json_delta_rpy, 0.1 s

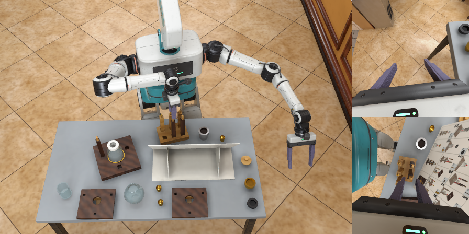R 309 -39 225, 0 0 -100, 100 6 0, 36. L 650 534 71, 50 -4 -86, -7 -100 0, 96. Base. Camera 1440 -228 1655, -61 11 -79, 20 98 -2

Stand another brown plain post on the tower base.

{"right": {"position": {"x": 0.4, "y": 0.1, "z": -3.5}}}
